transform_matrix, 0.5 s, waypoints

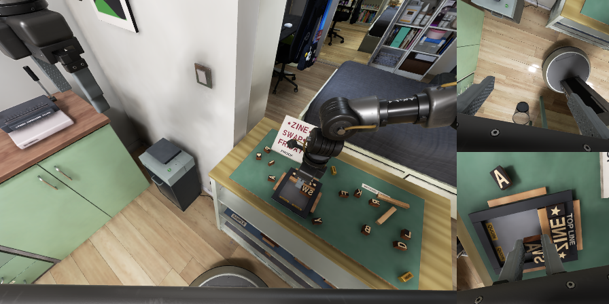R 462 -256 64, 0 0 -100, 80 -60 0, 25. L 410 270 449, 0 0 -100, -52 -86 0, 110. Camera 127 1 630, 64 1 -77, 1 -100 0
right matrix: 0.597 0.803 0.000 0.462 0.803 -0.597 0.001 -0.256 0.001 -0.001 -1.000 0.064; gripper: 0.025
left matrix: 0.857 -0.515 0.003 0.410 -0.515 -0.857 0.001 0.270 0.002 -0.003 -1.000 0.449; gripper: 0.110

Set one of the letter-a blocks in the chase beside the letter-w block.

right matrix: 0.599 0.801 -0.001 0.463 0.801 -0.599 0.001 -0.258 0.000 -0.001 -1.000 0.049; gripper: 0.014
left matrix: 0.857 -0.515 0.003 0.410 -0.515 -0.857 0.001 0.271 0.002 -0.002 -1.000 0.449
